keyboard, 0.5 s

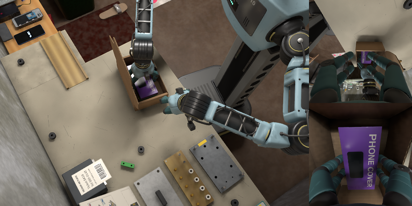R 7 1079 559, 0 100 1, 92 0 38, 71, tips 19 -43 131, 19 44 131, -19 44 132, -19 -43 131. L 117 943 407, -18 88 43, -93 0 -38, 30, tips 19 23 131, 19 -23 131, -19 -23 131, -19 23 131. Base. Camera 1114, 5 92 39, 100 -5 0

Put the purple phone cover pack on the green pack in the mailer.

R> z14 thumb 0 -13 0 index 0 17 0 middle 0 17 0 ring 0 -17 0
